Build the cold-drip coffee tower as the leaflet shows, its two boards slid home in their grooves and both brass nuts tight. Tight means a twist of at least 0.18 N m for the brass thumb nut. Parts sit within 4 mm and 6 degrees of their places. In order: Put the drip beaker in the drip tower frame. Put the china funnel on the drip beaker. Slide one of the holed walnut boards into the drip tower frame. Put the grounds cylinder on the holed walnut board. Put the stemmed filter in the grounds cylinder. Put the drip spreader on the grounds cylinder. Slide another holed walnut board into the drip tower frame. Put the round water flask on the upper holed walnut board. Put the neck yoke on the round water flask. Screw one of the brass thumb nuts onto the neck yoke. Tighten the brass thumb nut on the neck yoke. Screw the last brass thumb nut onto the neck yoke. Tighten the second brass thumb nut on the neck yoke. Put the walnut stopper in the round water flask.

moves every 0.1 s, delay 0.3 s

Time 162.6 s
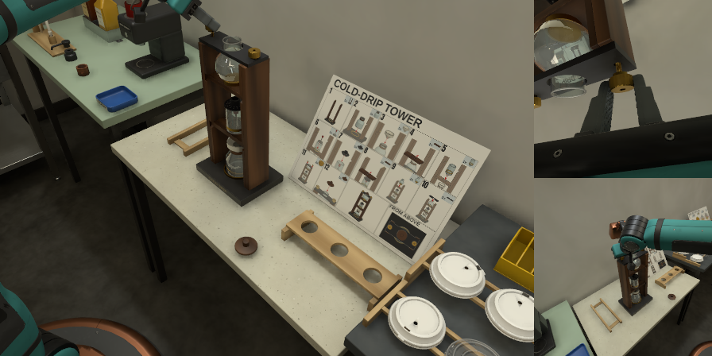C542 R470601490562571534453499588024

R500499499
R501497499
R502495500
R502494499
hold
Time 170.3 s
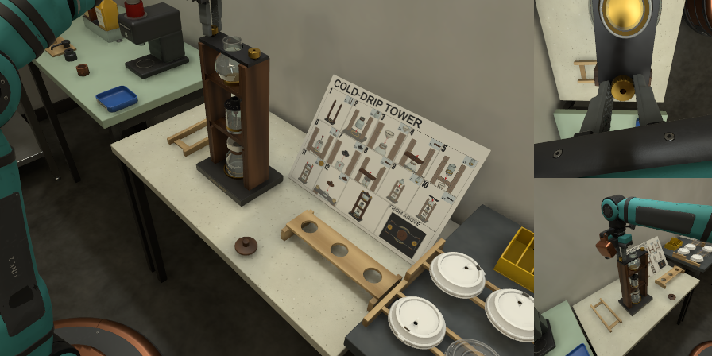C542 R468605490500600500438500422025

R499499499501568499500
R499499499500568499500
R499499499500568499500
R499499499500567499500
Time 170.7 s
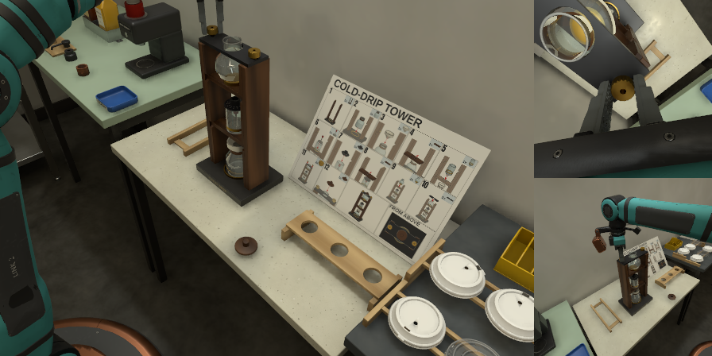C542 R468605489500600500400500493025

R499499499500567499500
R499499499500567499500
R499499499500567499500
R499499499500567499500
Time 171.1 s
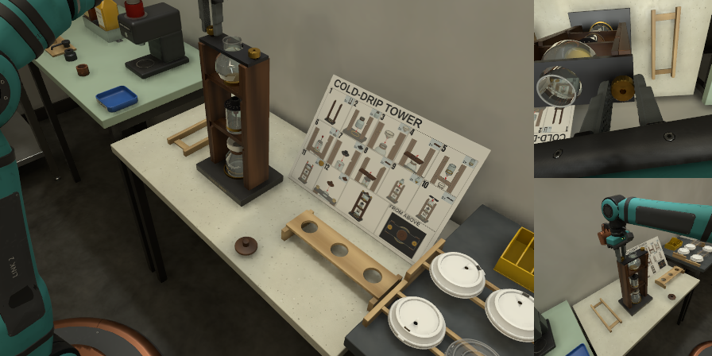C542 R468605490500600500428500569025

R499499499500568500500
R499499499500568500500
R499499499500568500500
R499499499500567500500
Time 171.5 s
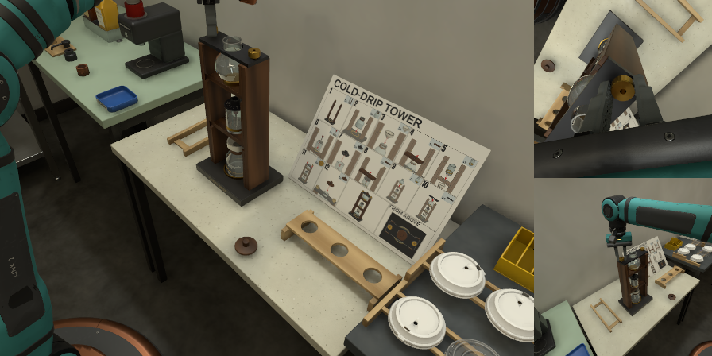C542 R468605490500600500502500600025

R499498499500567500500
R499498499500567500500
R499498499500567500500
R499498499500564500500
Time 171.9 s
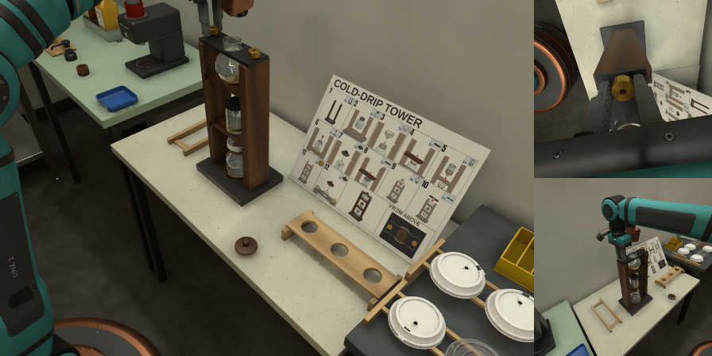C542 R468605490500600500575500566025

R499498499500545500500
hold
hold
hold
